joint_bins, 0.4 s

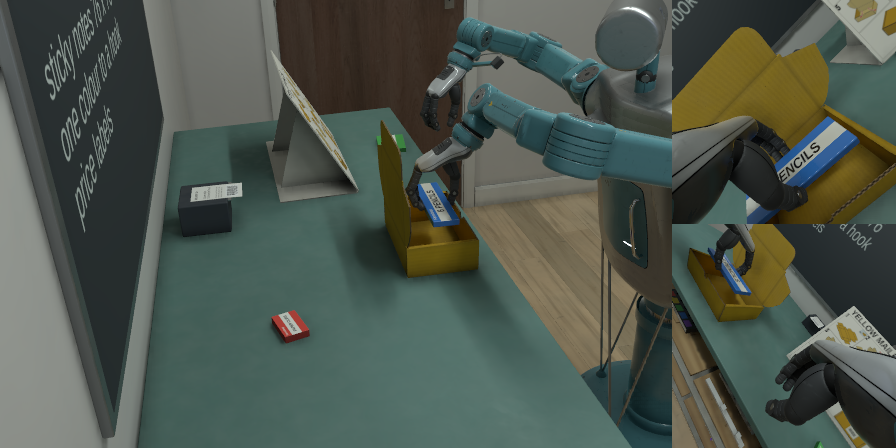R joints 74 91 -32 127 95 -74 18, 458 -349 956, 0 0 -100, 94 35 0, 25, tips 15 27 125, 21 66 125, 4 67 125. L joints 127 14 -97 101 70 -83 89, 569 -3 922, 2 0 -100, -100 1 -2, 47, tips 15 -12 124, 21 -74 125, 4 -74 125. Torso joints 140. Base. Camera 903 1330 1582, -9 -89 -46, -99 13 -6

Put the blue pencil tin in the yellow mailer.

128 128 128 128 128 128 128 66 128 128 128 128 128 128 128 128 128 116 127 118 132 113 135 137 85 128 128 128 128 128 128 128 128 128 128 128 128 128
